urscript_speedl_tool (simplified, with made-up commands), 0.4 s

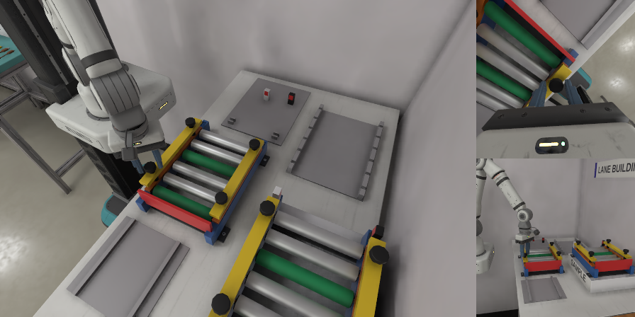R -236 523 409, -1 100 1, -95 -1 -31, 37. Base. Camera 1501, -2 78 63, 100 3 0

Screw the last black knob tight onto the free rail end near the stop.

speedl(in_tool([0.000, 0.000, -0.002, 0.00, 0.01, -0.07]), a=5)
rq_move(255)
set_base([0.000, 0.000, 0.000])
